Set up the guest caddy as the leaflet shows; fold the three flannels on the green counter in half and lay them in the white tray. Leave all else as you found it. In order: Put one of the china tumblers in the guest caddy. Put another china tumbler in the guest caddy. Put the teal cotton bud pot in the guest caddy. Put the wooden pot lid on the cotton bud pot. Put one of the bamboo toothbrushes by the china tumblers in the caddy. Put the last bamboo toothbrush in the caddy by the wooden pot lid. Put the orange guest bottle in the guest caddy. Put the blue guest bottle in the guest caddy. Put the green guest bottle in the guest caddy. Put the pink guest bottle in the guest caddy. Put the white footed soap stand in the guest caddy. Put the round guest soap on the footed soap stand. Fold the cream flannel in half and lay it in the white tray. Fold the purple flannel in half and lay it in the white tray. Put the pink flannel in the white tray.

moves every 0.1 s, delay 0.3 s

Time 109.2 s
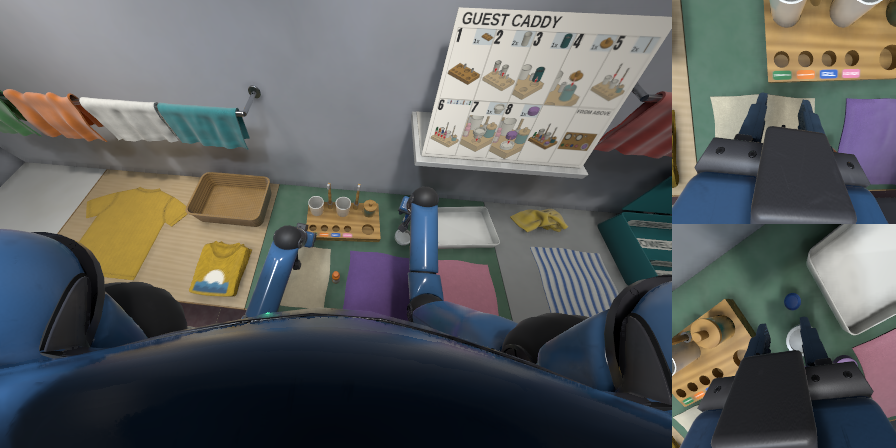C562 R571691367510594533591504459044e556646269 L474690340510590542597500476045e442649241

R505503504494513504500 L523499472487500503500
R504502504494513504500 L520502475489500502500
R504502504494513504500 L518503478491500501497
R504502504494513505500 L518505478492500501497
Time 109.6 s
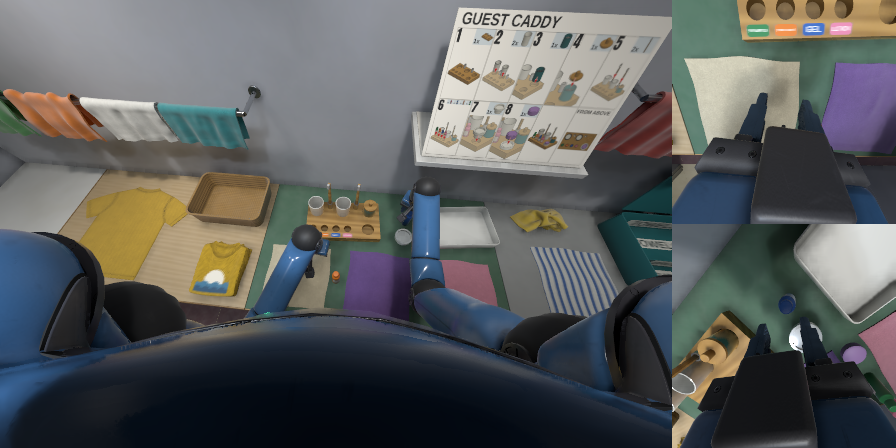C562 R574693369509598520579505439044e558642279 L486689325504598520597500476045e443649247

R505502504494512505500 L517507479493500502500
R505502504494512504500 L515506483494500501500
R504502504495511504500 L513505485495500500500
R502501503496508503500 L509504489497500500500
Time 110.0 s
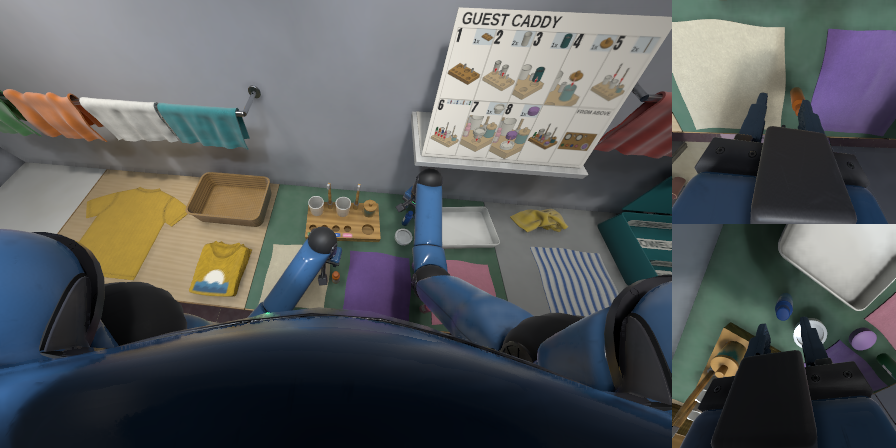C562 R576694371505599509565504424044e561638288 L494691314501600507597500476042e444649250

R501501501497506501500 L505502493498500501500
L502501497
L501500499
R500499500
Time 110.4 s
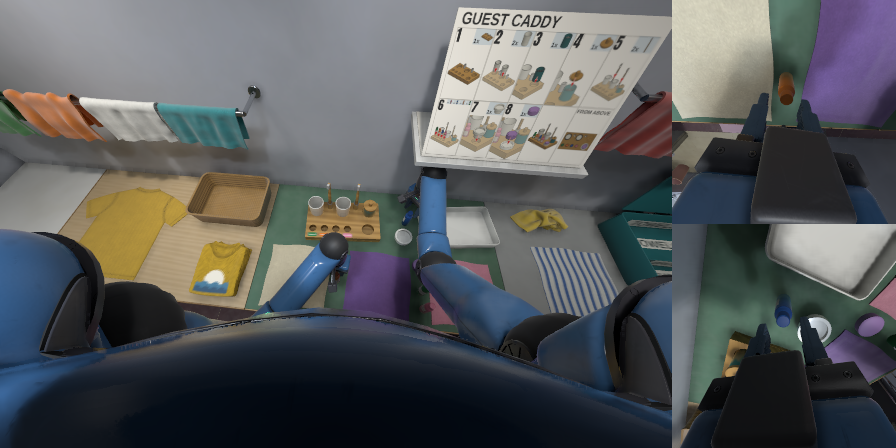C562 R577695372500600501553501415044e563635293 L499694308500600501597500476042e445649251

R500500500500500501500
hold
hold
hold
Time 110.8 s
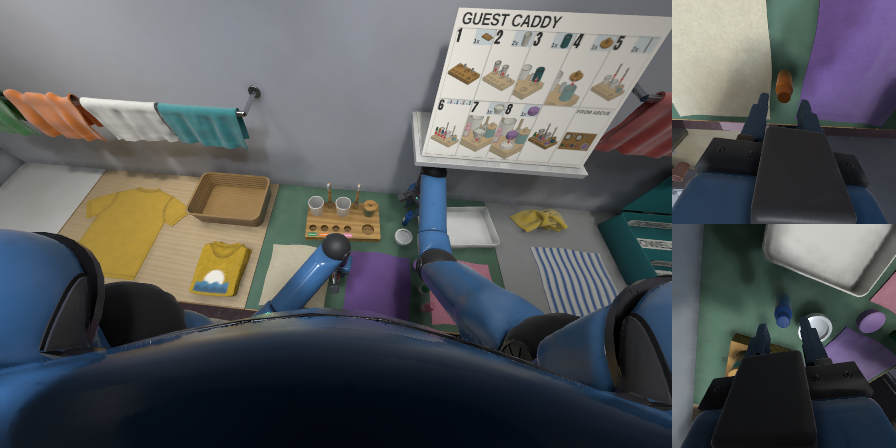C562 R577695372500600500551500414044e563634294 L499694308500600500597500476042e445649251

R500499500
hold
R500499501
hold
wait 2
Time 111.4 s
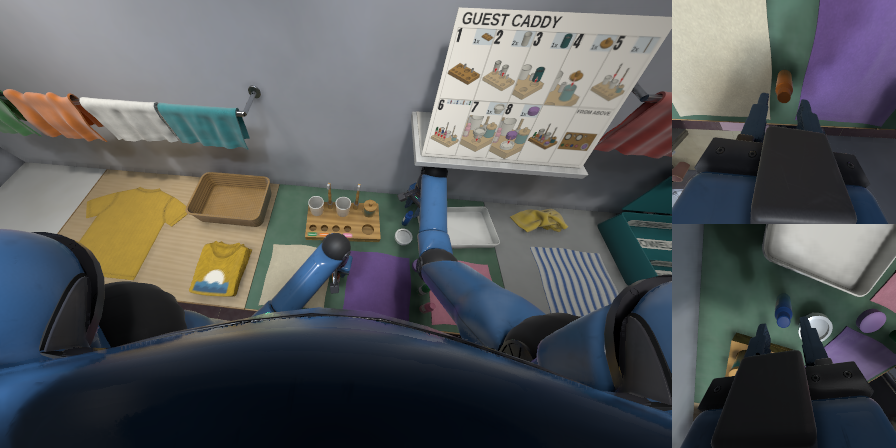C562 R577695373500600500551501414044e563634294 L499694308500600500597500476042e445649251

R501501500500500500497 L500502499
R501504499500500500496 L500505499500500500497
R500508499 L500509500
R500511499500500499495 L500513500500501499500
R500512500 L500514499
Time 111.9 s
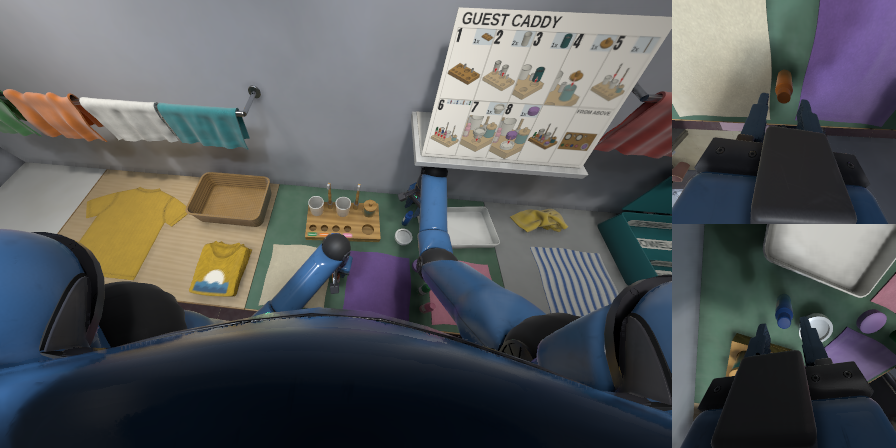C562 R578695373500600500551501414044e563634294 L499694308500600500597500476042e445649251

R500511500 L500513499500500500497
R501508500 L500510500
R501505500 L500506500
hold
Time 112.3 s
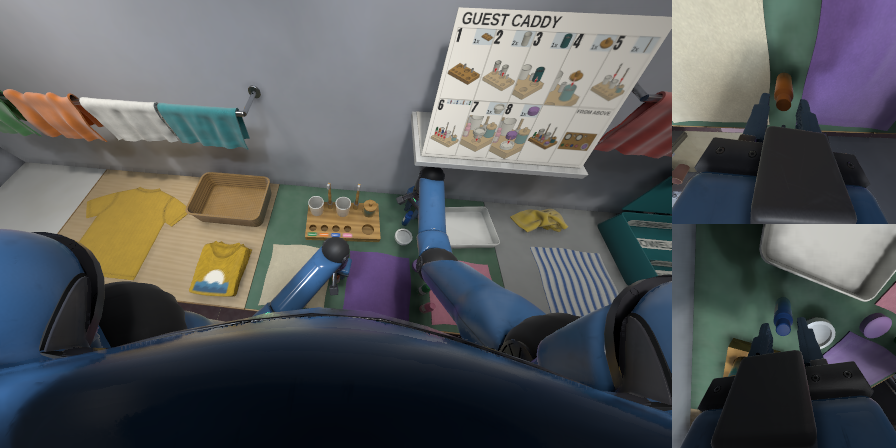C562 R578700373500600500551500414037e563634294 L499700308500600500597500475036e444649250

hold
R500499499500499500493 L500500500500500499493
hold
R500500500 L500499500500500500493
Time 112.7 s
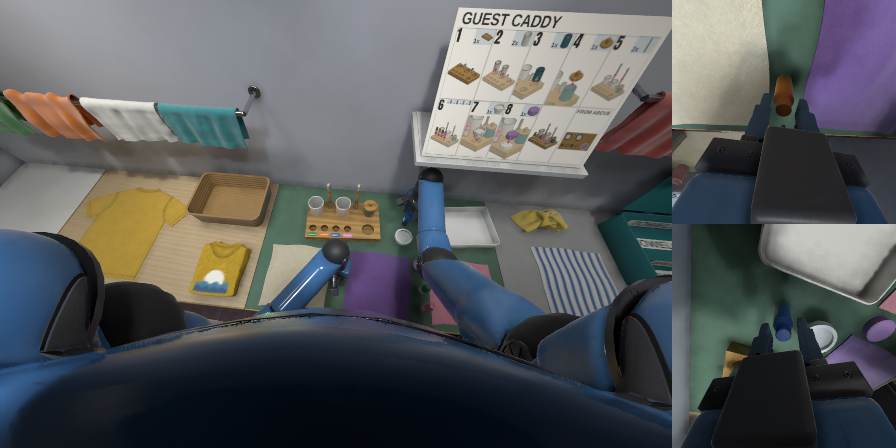C562 R578702373500600500551500414037e563634294 L499702308500600500597500476036e444649250

hold
R500500500500501500493 L501500500500500500493
hold
R500500500500500500493
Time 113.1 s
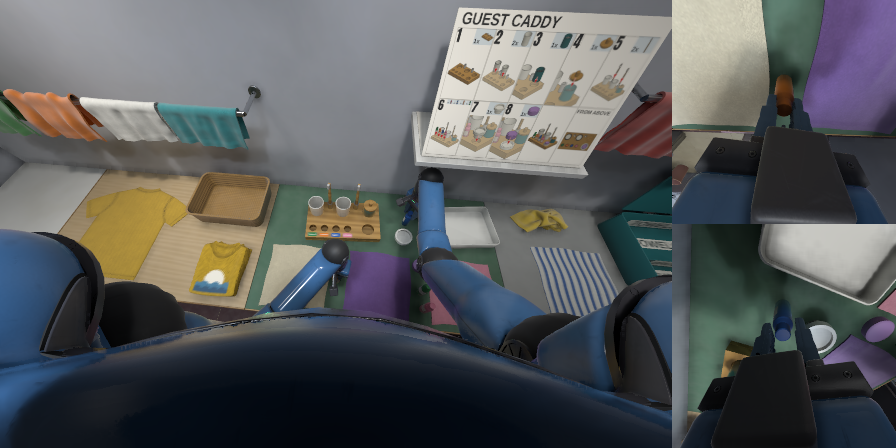C562 R578702373500600500552500415030e563634294 L499702308501600500597499476022e444649250

hold
R500499500500500500493 L500500500500500500493
L500500500500500500504
R500500500500500500493
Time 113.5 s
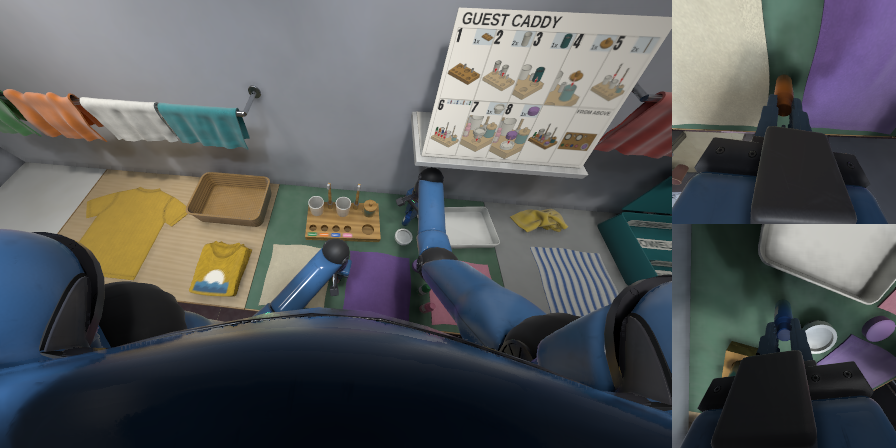C562 R578702373500600500551500414020e563634294 L499702308500600500597500476020e444649250

R500500500500500500504
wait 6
L500497500
L500494501
L500488502
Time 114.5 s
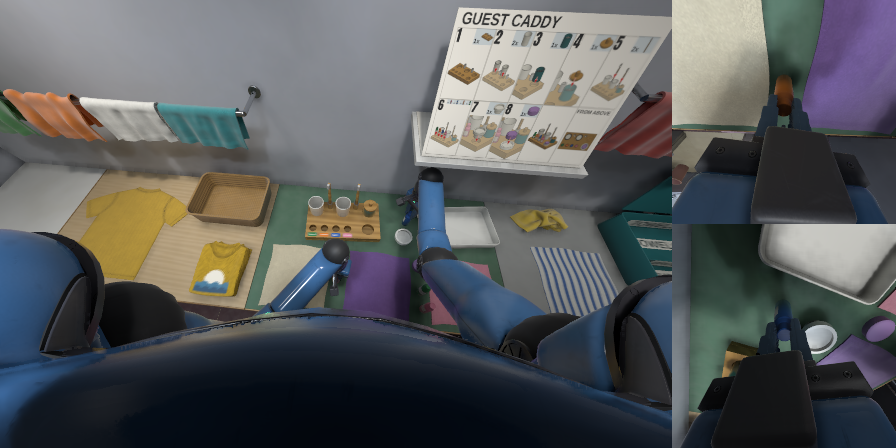C562 R578702373500600500551500414020e563634294 L499702308500600500597500476020e444649250

L499483503
L498480506
L498479509500501500500
L497482513500502500500
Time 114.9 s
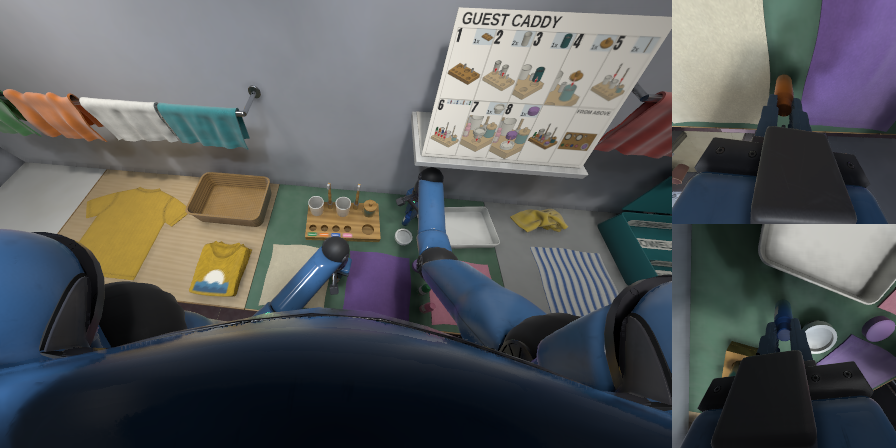C562 R578702373500600500551500414020e563634294 L499698309500600500597500476020e445649251

L496488518500502500500
L494494524500503500500
L493497530500504501500
L492499535500505501500
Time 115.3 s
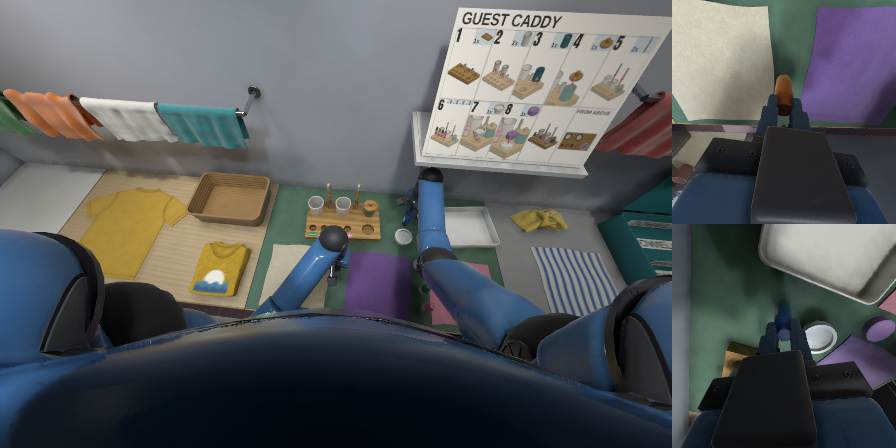C562 R578702373500600500551500414020e563634294 L498690314501600500596499474020e447649253

L491499539500506500500
L491499541500506500500
L490499542501506500500
L490499541501506500500
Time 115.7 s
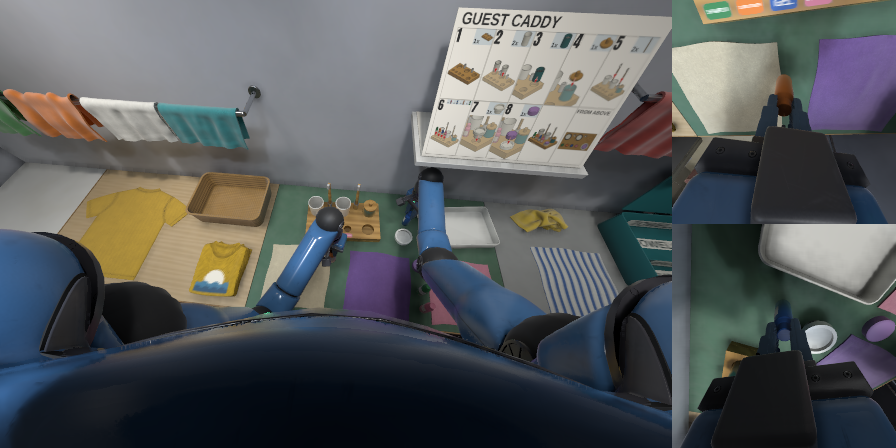C562 R578702373500600500551500414020e563634294 L494689330501600499594499466020e453648264

L491499539501506500500
L492499536501505500500
L493499531500504500500
L494499524500504500500
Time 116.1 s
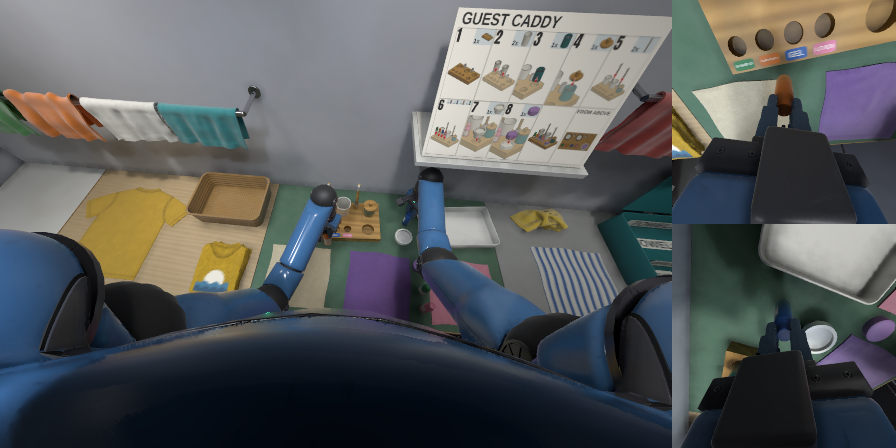C562 R578702373500600500551500414020e563634294 L490689349501600499590499457020e458645277

L495500519501503500500
L497502512501502501500
L498504507
L500506503
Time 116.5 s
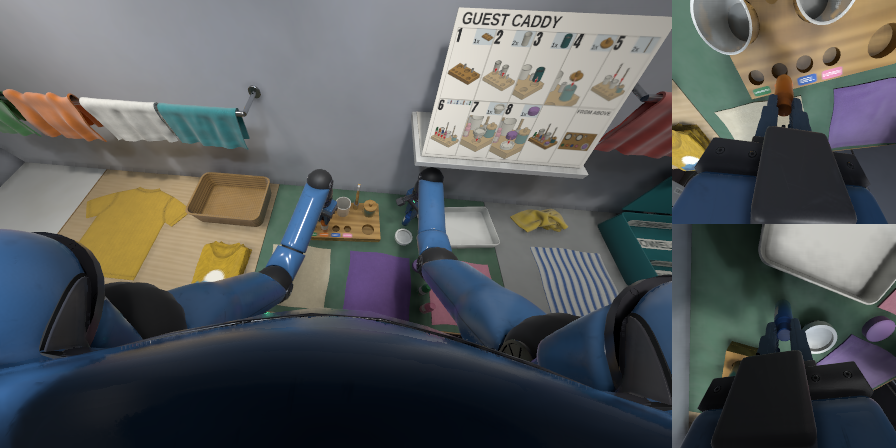C562 R578702372500600500551500414020e563634294 L488689359501600499588499452020e459642285

L500506501
hold
hold
hold
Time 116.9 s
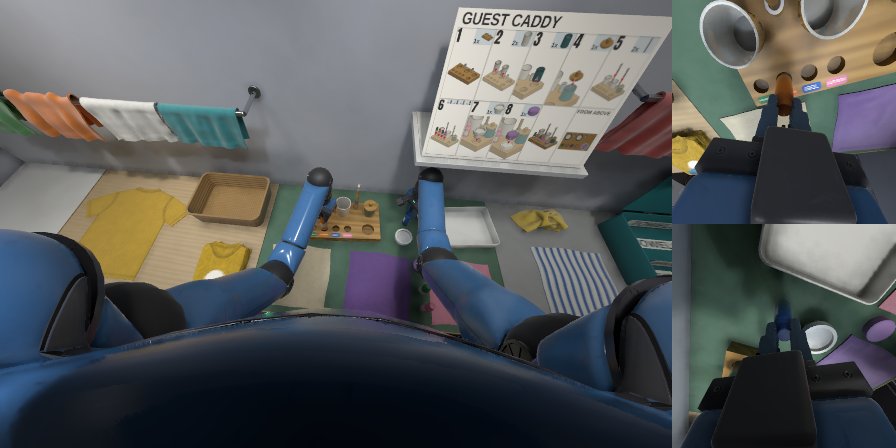C562 R578702373500600500551500414020e563634294 L487691362500600500587500451020e459641288

L500502499
L500504499
L501505499
L500506499
L500507500
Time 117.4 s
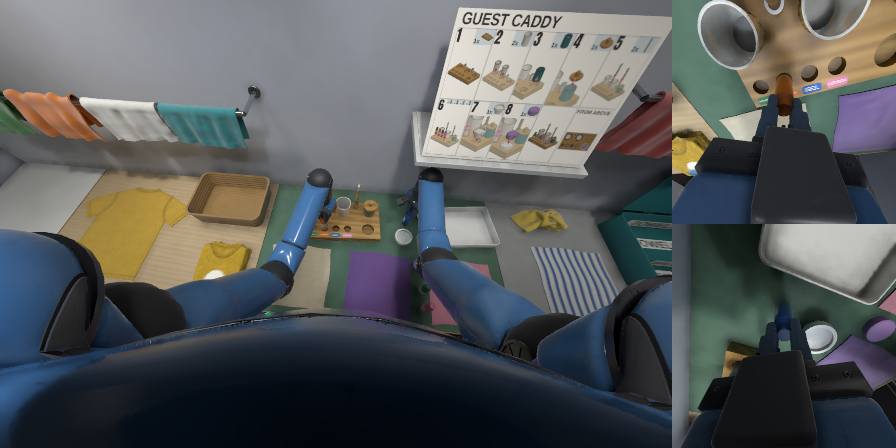C562 R578702373500600500551500414020e563634294 L487693362500600500587500451020e459641288

L500507500
L500506500
L500506499
L500506499
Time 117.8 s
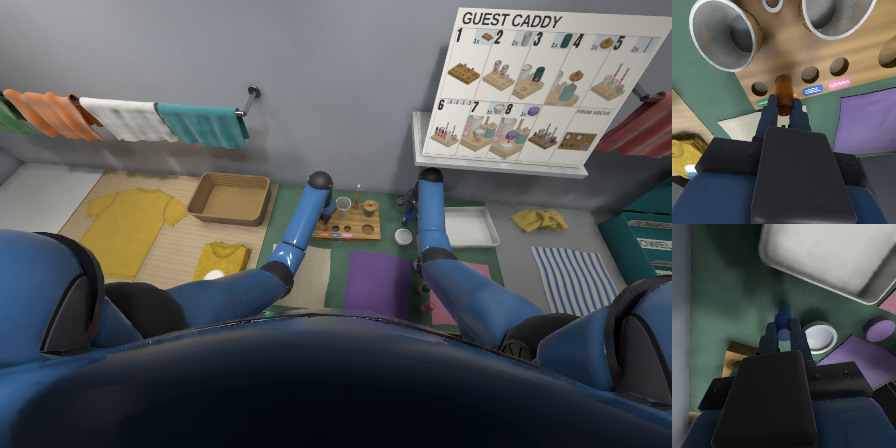C562 R578702373500600500551500414020e563634294 L487696362500600500587500451020e459641287

L500505500
hold
hold
L500501500500500500514
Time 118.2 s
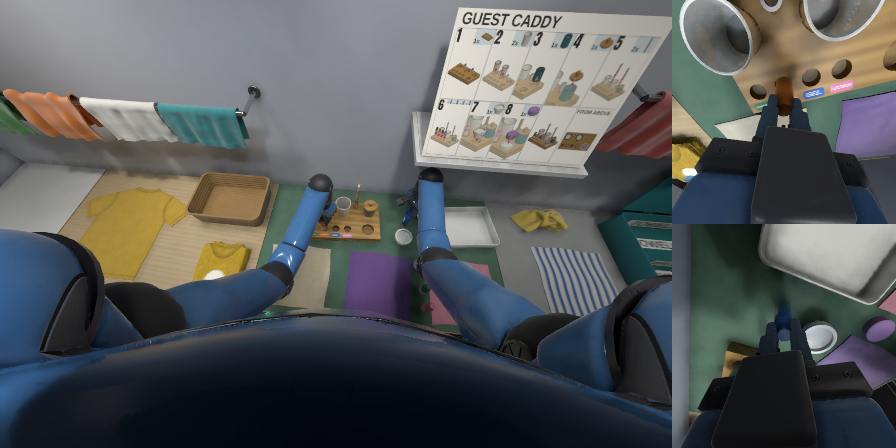C562 R578702373500600500551500414020e563634294 L487699362500600500587500451020e459641287

hold
hold
hold
L500499499
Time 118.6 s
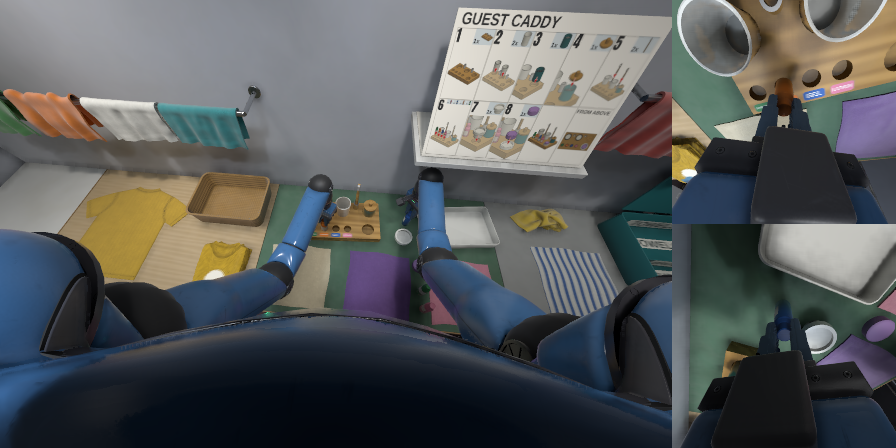C562 R578702373500600500551500414020e563634295 L487699362500600500587500451021e459641288

L500496499
L500493500
L500488500
L499483499
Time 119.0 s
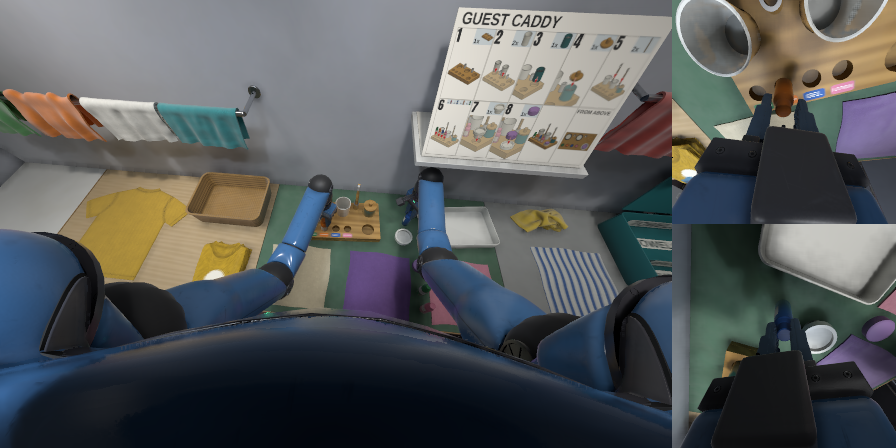C562 R578702372500600500551500414020e563634294 L487699362500600500587500451034e459641287

L496483497500502500500
L493487495500504500500
L489492492500506500500
L484496488500508500500
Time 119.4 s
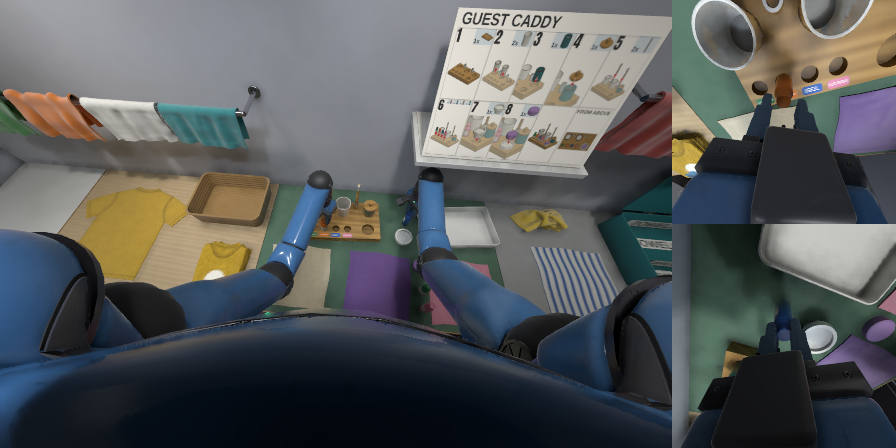C562 R578702372500600500551500414020e563634294 L486692362500600500587500450034e459642287

L479498484500511500500
L475499481499514500500
L472499479499515500500
L471499478500515500500
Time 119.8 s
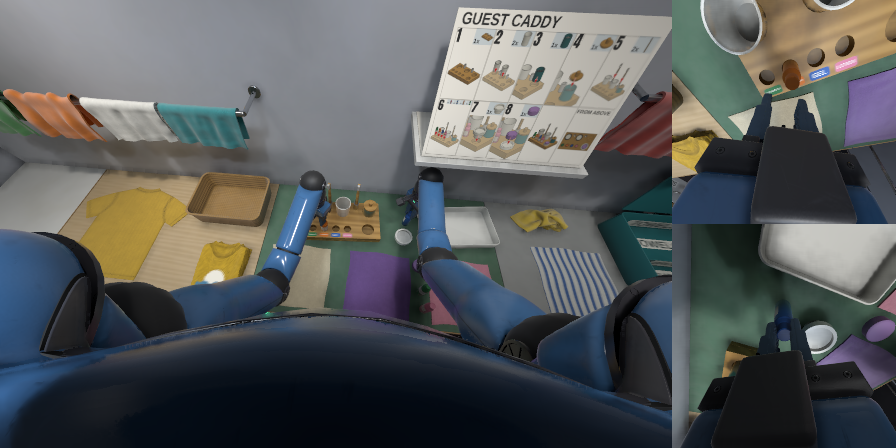C562 R578702373500600500551500414020e563634294 L481690357500600500581500442034e457643283

L472499478500515500500
L472499479500515500500
L472500478500515500500
L473501477500515501500
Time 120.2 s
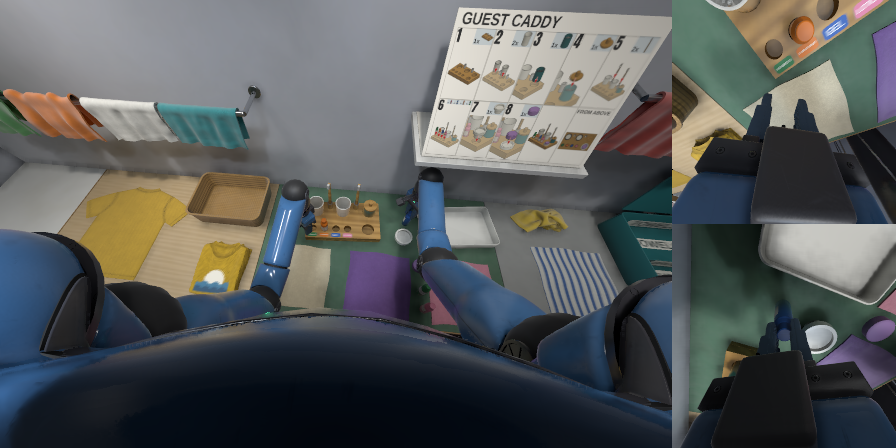C562 R578702373500600500551500414020e563634294 L469689348501600500566499424034e451647273

L475501478500515501500
L476502479500515500503
L477503479500515500500
L479504478500515501504
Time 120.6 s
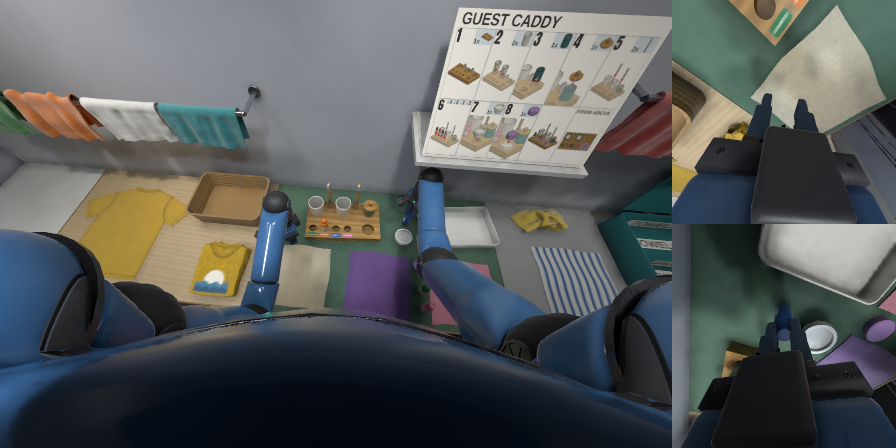C562 R578702373500600500551500414020e563634294 L455690337501600500543500410034e447649260

L479504478500515501500
L479505477499515500500
L480505477499514500500
L481504479500514501500
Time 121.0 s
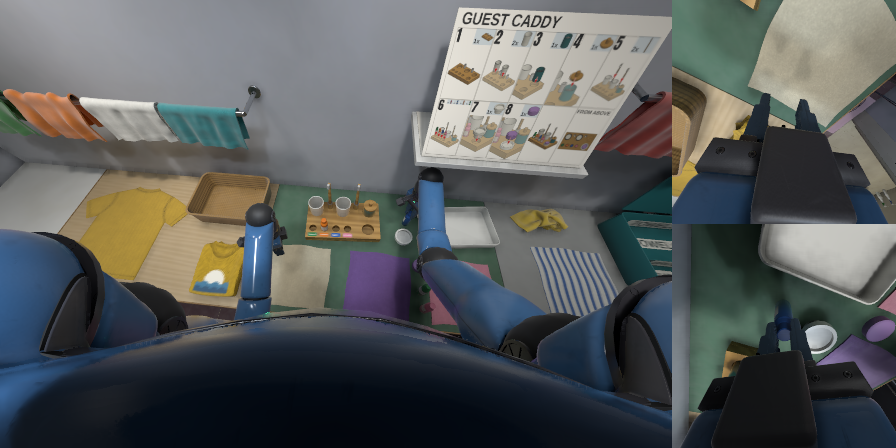C562 R578702373500600500551500414020e563634294 L445691328501600500521500402038e446649249

L484504482500512501503
L487503485500510500500
L491502490500507500500
L494501494500504500500
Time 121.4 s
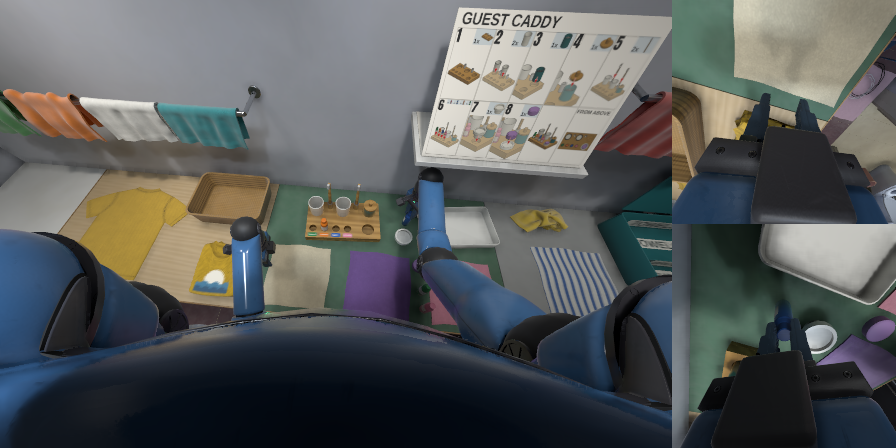C562 R578702373500600500551500414020e563634294 L437693319500600500502500400041e447649242

L497501497
hold
hold
hold
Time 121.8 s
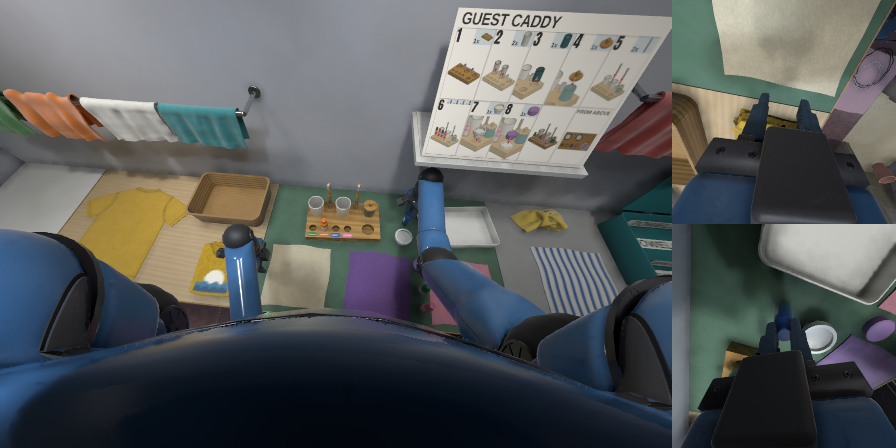C562 R578702373500600500551500414020e563634294 L434694315501600500493500400041e449648238

R499496499500499500500
R497493499500498500500
R495490498500497500500
R493488497500495500500
R488490496500492500500
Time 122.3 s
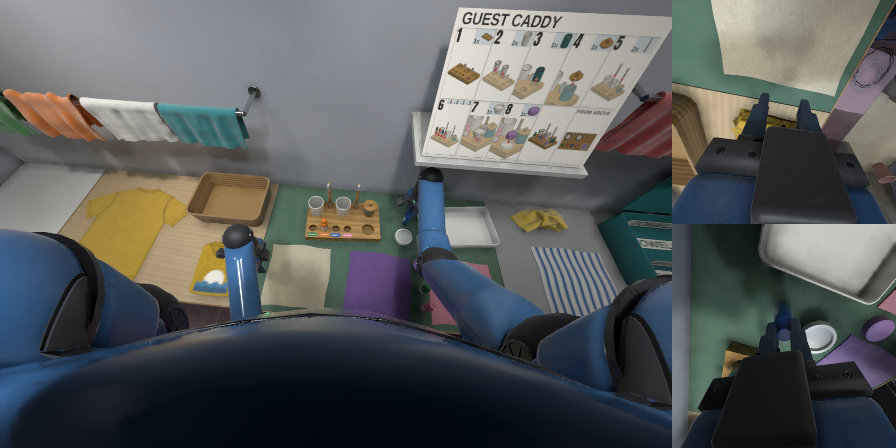C562 R578701372500600500552500415020e563634294 L434694315501600500493500400041e449648238

R482494494500489500500
R478497493500486500500
R476497492499483500500
R478496491499483500500
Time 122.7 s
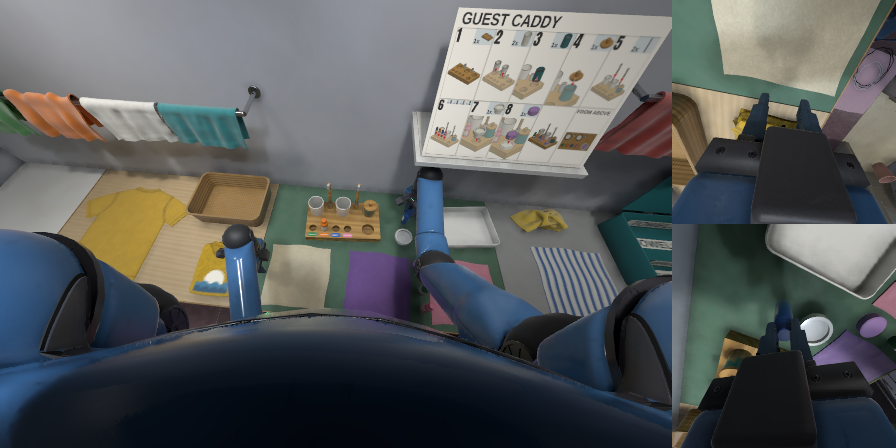C562 R573697371500600500560500420020e560636291 L434694315501600500493500400041e449648238

R481495491500483500500
R483494490500483500500
R485493489500483501500
R486493488500484501500
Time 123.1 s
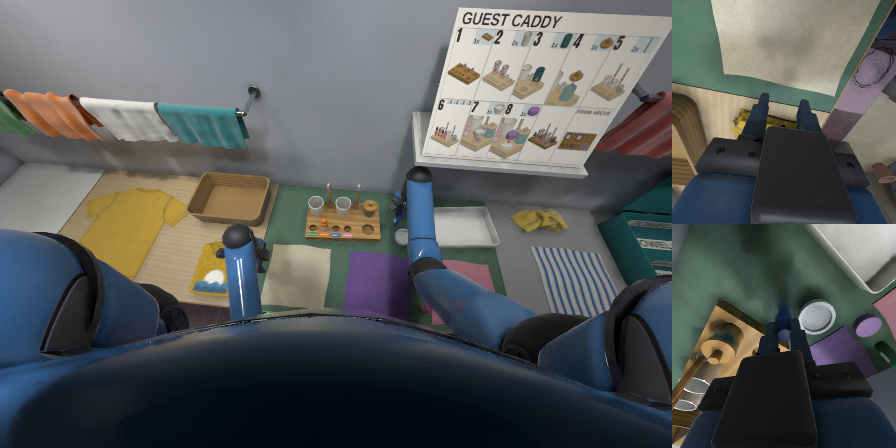C562 R563696367501600500578499438020e557639287 L434694315501600500493500400041e449648238

R486493488500483500500
R486494490500483500500
R485494492500483500500
R483496493499483500500
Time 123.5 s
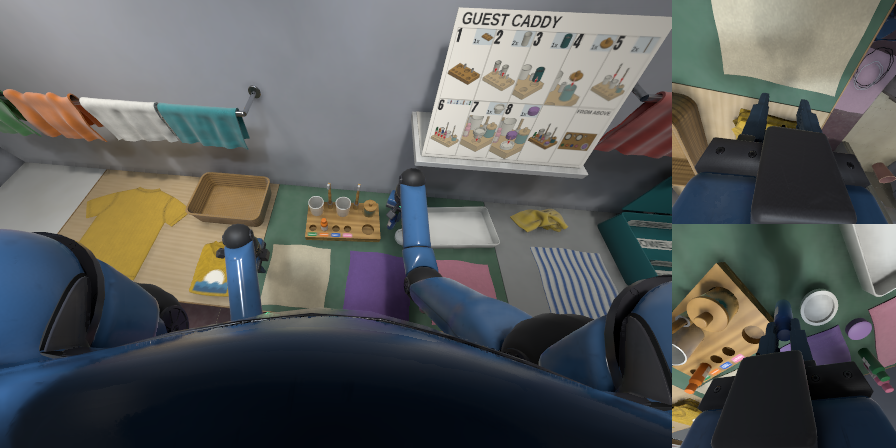C562 R557693363500600501591500457020e555641283 L434694315501600500493500400041e449648238

R481498495499483500500
R481498497500483500500
R481499498500483500500
R480499498500483500500
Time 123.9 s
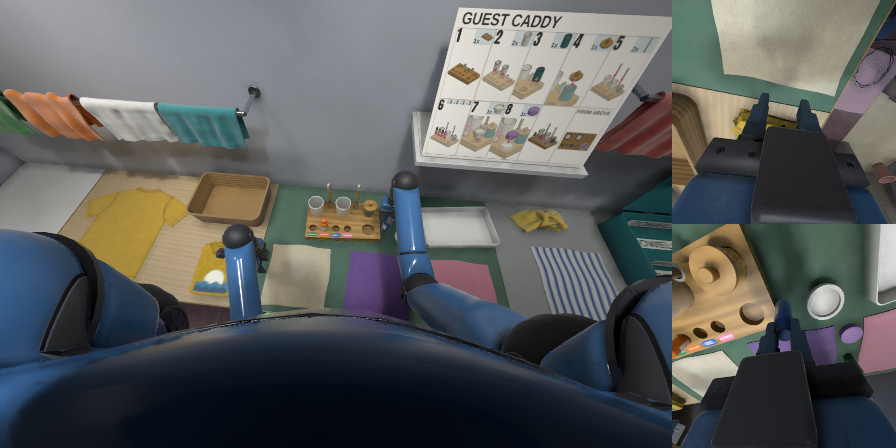C562 R549691359500600500599500487020e552642279 L434694315501600500493500400041e449648238

R480499498500483500500
R481499497500484501500
R480499498500483501500
R480499498500483500500
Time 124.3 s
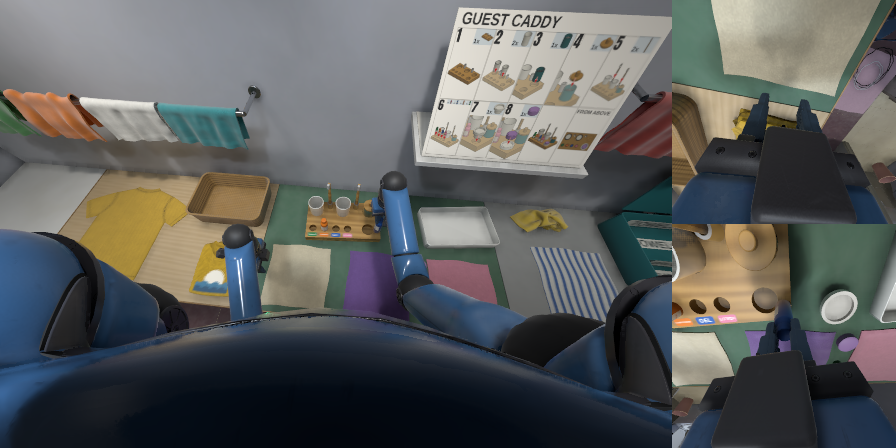C562 R540690358501600500599499513020e549642279 L434694315501600500493500400041e449648238

R480499498500483500500
R480499497500483500500
R480499498500483500500
R480499499500483500500
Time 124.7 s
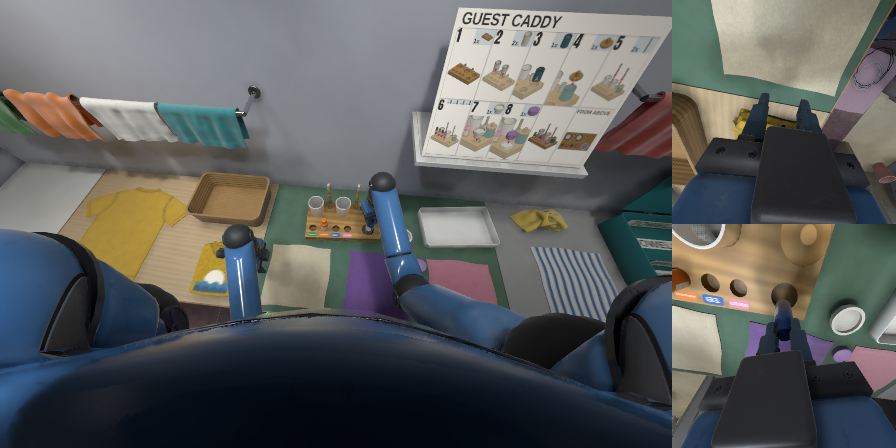C562 R532690357500600500592500539020e547642279 L434694315501600500493500400041e449648238

R480499499500484501500
R480499500500484501500
R479499502500483500500
R478499503500483500500
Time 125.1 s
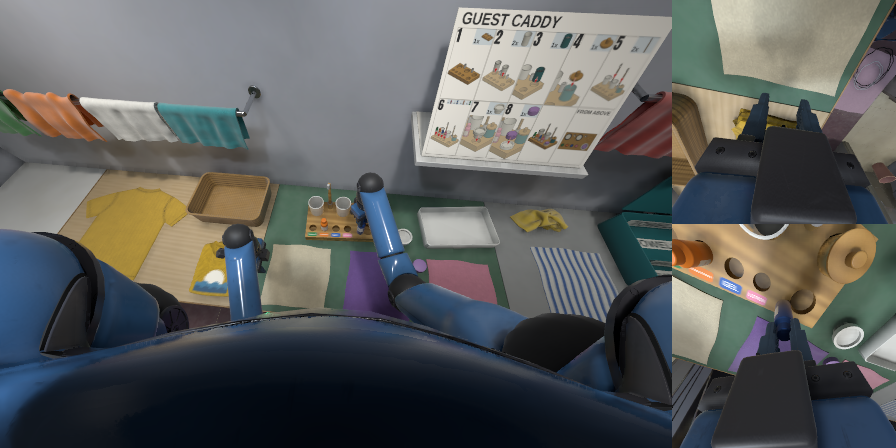C562 R524690356500600500581500559020e544642280 L434694315501600500493500400041e449648238

R477499505500483500500
R476499506500483500500
R476499507500483500500
R478500507500484501500
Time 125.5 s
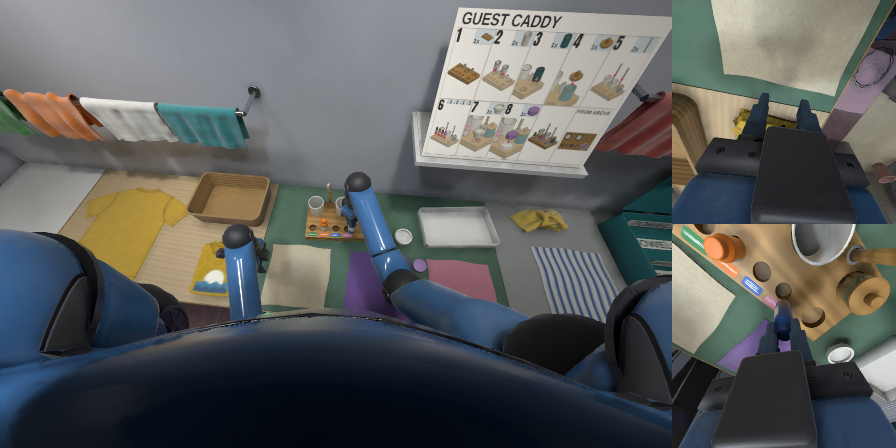C562 R513690357500600500560500580020e539640283 L434694315501600500493500400041e449648238

R481499506500486501500
R485500505501489500500
R491503503501493500500
R495505501
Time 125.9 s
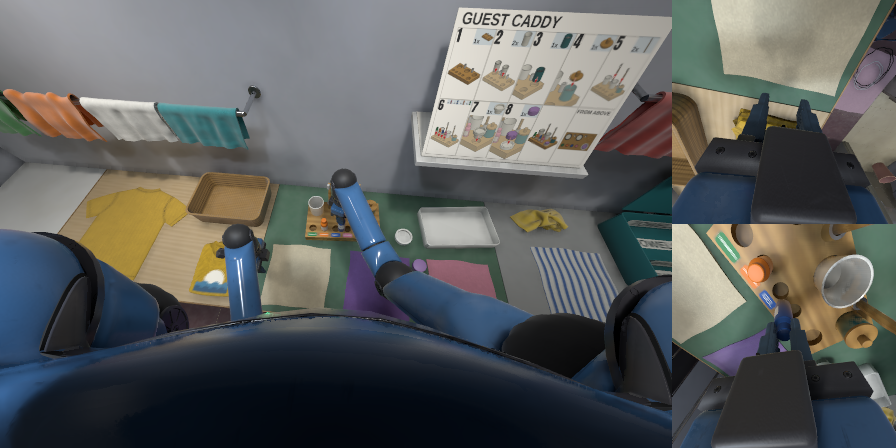C562 R504690360500600500540500591020e536637287 L434694315501600500493500400041e449648238

R499506500500499500500
hold
hold
R500500500
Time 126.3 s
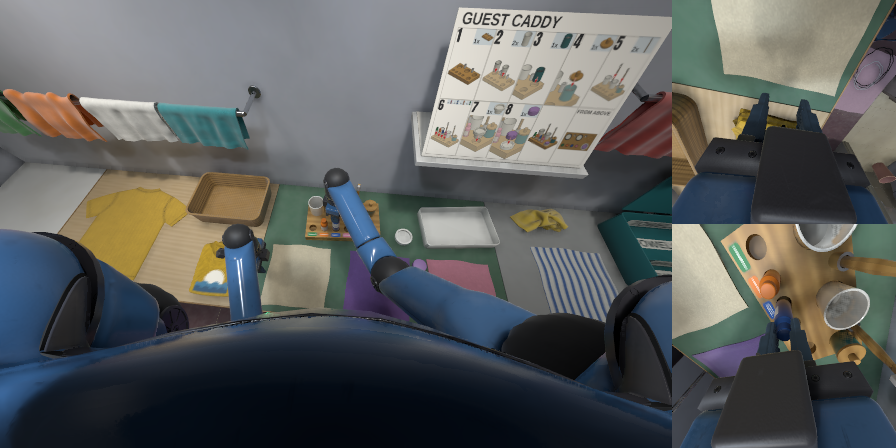C562 R499691362499600501529500596020e533635289 L434694315501600500493500400041e449648238

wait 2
R500501500
R500503501
R500505501
R500506501
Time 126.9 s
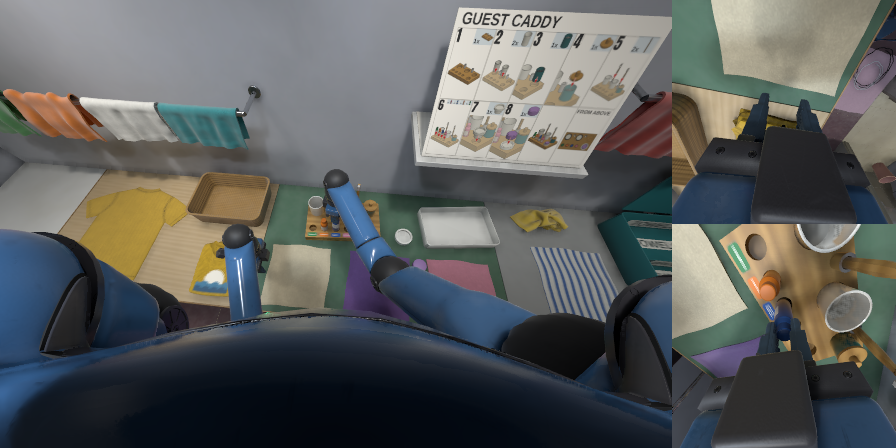C562 R499692362500600500529500596020e533635289 L434694315501600500493500400041e449648238

R501507500
R501507500
R500507499
R500507499
